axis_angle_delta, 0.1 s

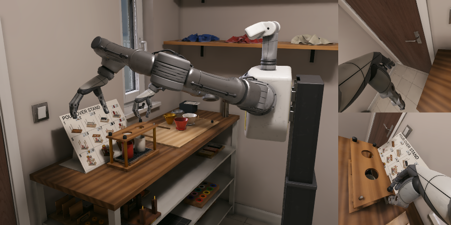R 703 -134 1061, 0 0 -100, 84 54 0, 26, tips 15 29 134, 25 71 136, 7 72 136, -11 43 71. L 676 410 1229, 0 0 -100, -71 -71 1, 104, tips 9 10 133, 25 -112 135, 7 -113 135, -11 -113 131. Base. Camera -7 1432 1564, 32 -91 -27, -94 -33 -1

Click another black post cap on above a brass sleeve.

right position: -0.3 -0.6 -0.8; rotation: 0.61 0.78 0.15 0.2; gripper: 2.6; thumb: 0.0 0.0 0.0; index: 0.0 0.0 0.0; middle: 0.0 0.1 0.0; ring: 0.0 0.0 0.0
left position: 0.0 0.0 0.0; rotation: 0.99 -0.13 0.05 0.1
base: 0.0 0.0 0.0
